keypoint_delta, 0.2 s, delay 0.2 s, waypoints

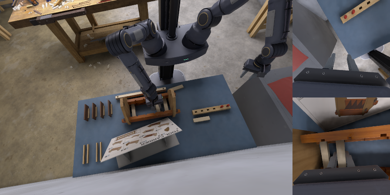R -13 915 341, 19 97 -14, -97 17 -15, 25. L 537 756 458, 0 100 0, -89 0 45, 38. Base. Camera 947, -9 90 42, 99 10 0

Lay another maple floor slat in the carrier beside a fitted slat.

R521506503436510491484495498 L500500500499500500499500500 B500501500
